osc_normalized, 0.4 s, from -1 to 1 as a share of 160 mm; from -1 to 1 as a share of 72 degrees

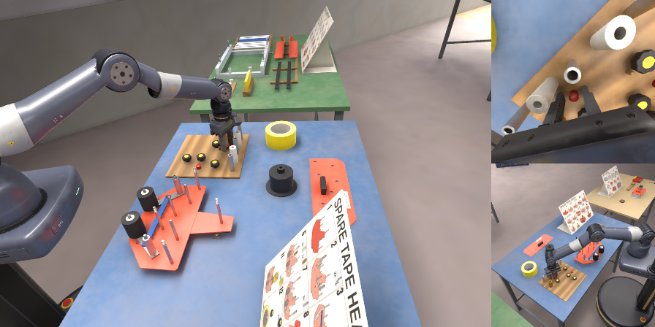R 609 361 13, 0 0 -100, -63 -77 0, 34. Base. Camera 625 -569 625, 4 79 -61, 99 -12 -9

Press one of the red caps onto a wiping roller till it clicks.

[-0.001, 0.003, 0.002, -0.001, 0.001, -0.003, 1.00, 0.000, 0.000, 0.000]
